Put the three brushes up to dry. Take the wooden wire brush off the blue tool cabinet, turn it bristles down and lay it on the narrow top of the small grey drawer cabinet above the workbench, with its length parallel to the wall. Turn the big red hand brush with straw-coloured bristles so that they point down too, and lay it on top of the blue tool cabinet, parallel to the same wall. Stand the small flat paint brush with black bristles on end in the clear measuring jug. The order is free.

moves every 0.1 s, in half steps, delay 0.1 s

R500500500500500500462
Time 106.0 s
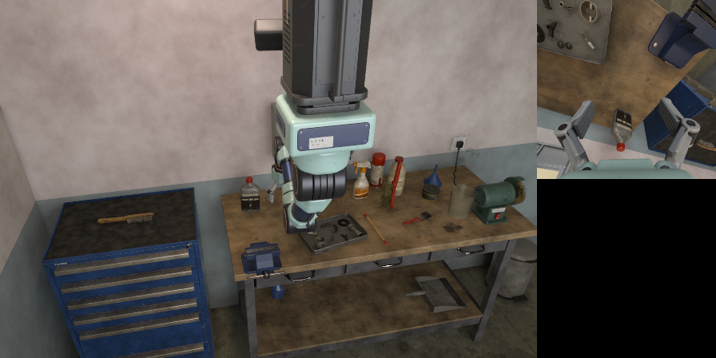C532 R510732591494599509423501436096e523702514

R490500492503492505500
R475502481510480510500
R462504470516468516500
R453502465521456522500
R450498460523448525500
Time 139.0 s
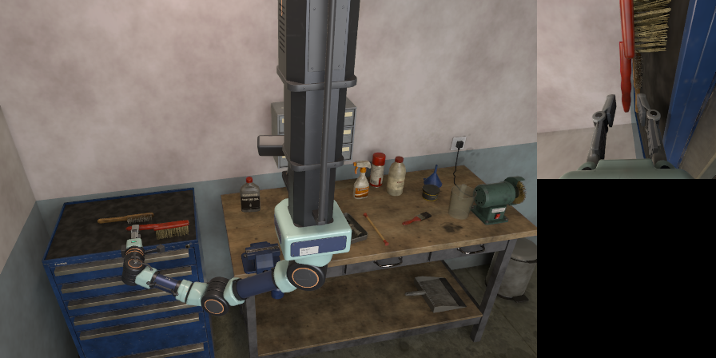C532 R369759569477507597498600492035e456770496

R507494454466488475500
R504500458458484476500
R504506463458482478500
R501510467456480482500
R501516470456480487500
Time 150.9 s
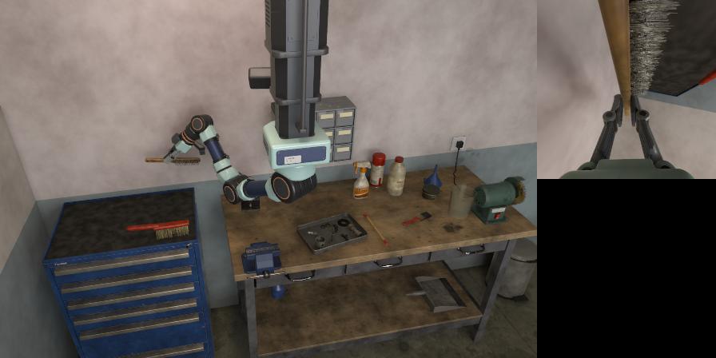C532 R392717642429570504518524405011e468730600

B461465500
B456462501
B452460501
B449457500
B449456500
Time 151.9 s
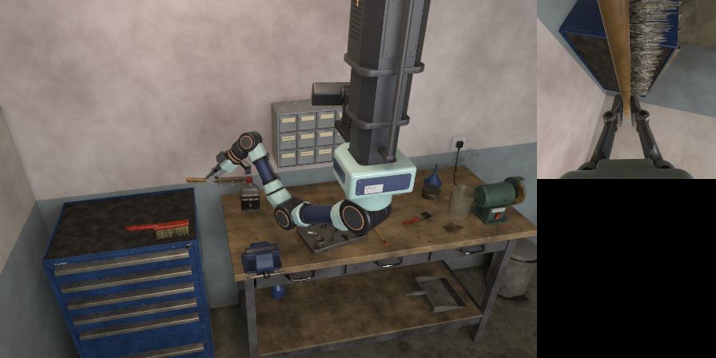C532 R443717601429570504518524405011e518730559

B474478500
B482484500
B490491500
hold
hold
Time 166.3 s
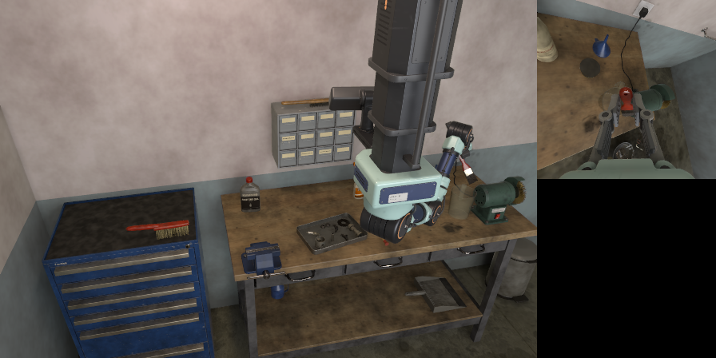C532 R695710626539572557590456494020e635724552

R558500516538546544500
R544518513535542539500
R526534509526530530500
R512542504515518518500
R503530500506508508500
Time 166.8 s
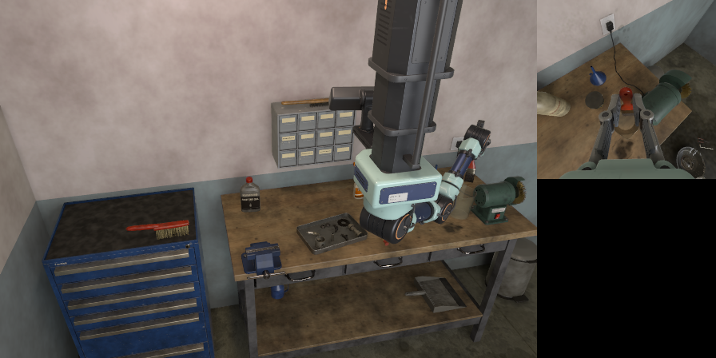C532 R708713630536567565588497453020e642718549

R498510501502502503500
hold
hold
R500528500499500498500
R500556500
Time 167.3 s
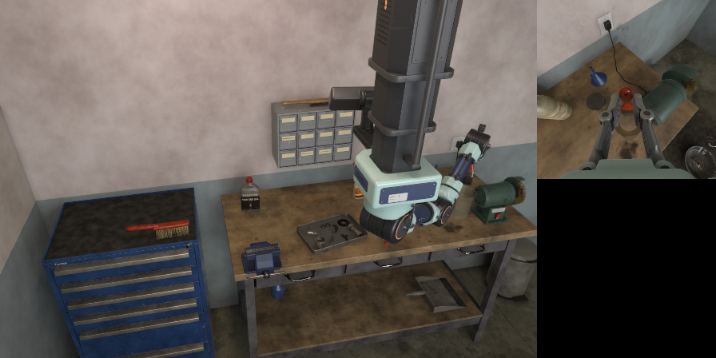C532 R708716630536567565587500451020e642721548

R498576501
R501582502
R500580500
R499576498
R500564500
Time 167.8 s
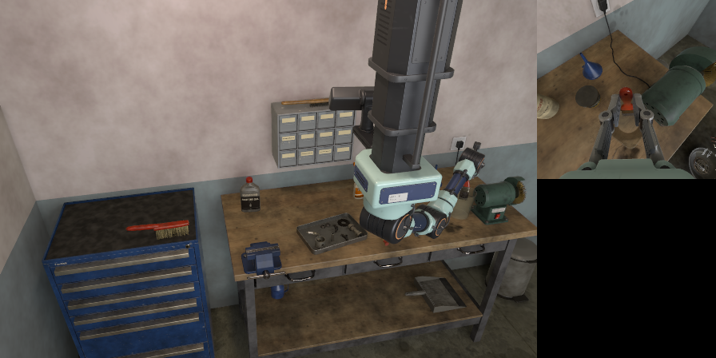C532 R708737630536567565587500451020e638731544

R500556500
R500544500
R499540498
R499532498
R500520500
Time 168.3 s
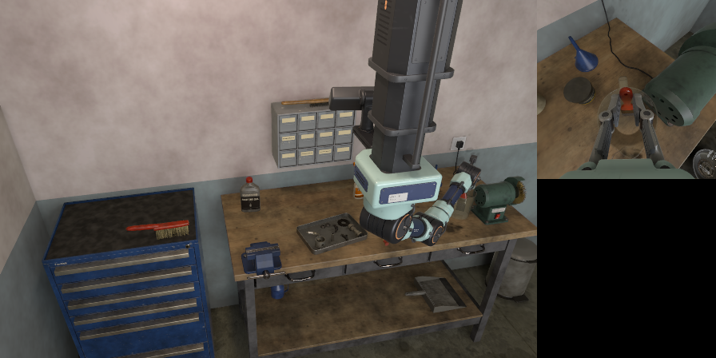C532 R708751630536567565587500451020e635737542

R500510500
R500504500
hold
hold
R500504500500502500512
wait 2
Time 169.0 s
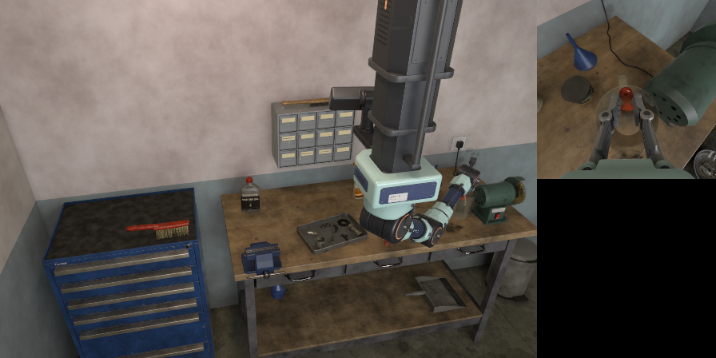C532 R708753630537567565587500451022e634738541

R500498500
hold
hold
R495490493
R490482482
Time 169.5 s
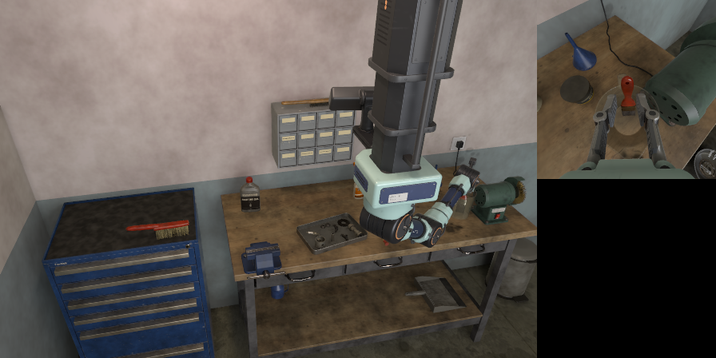C532 R708753630537567565587500451032e634738541

R486474473
R481466467
R476454458
R471442452
R468438451
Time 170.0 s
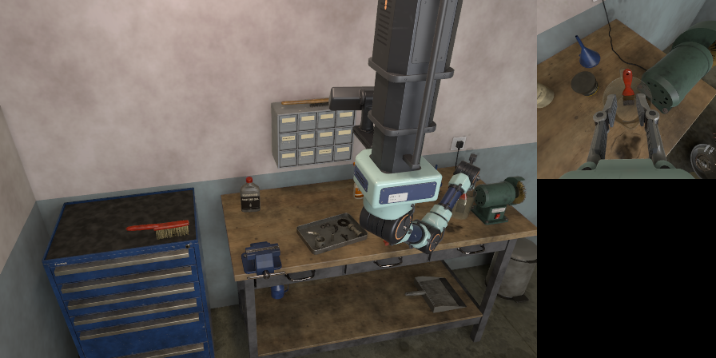C532 R702743620537566565587500450032e633743538

R471440455
R475448461
R481460469
R490478485
R497492495
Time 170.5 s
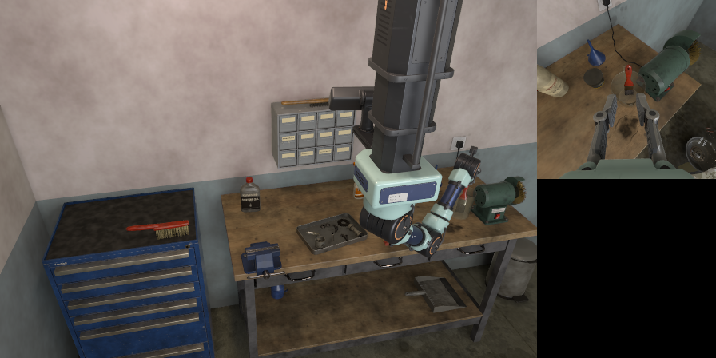C532 R695729610537566565587500451032e633744536

hold
hold
R500500500500500500540
R500500500500500500540
R500500500500500500540
R500500500500500500540
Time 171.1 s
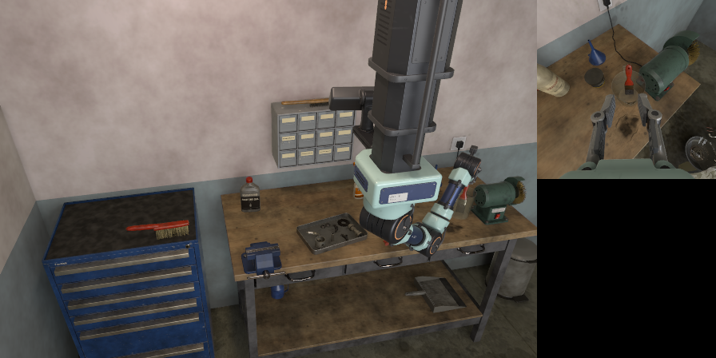C532 R695729610537567565587500451043e633744536

R500500500500500500540
R500500500500500500528
hold
hold
hold
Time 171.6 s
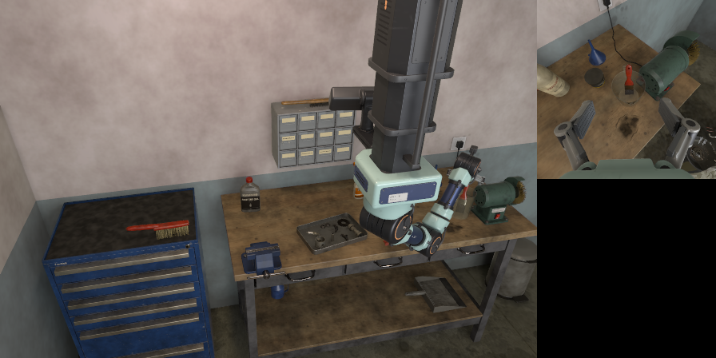C532 R695729610537567565587500451096e633744536

hold
hold
hold
hold
hold
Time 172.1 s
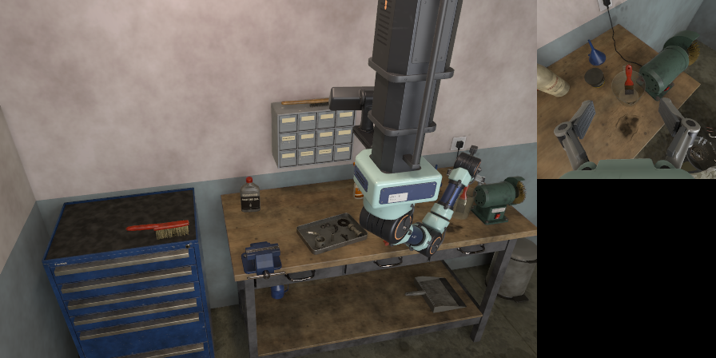C532 R695729610537567565587500451096e633744536

hold
hold
hold
hold
hold
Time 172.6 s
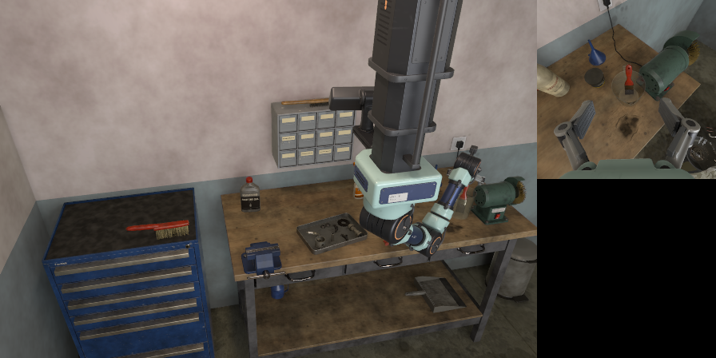C532 R695729610537567565587500451096e633744536

done
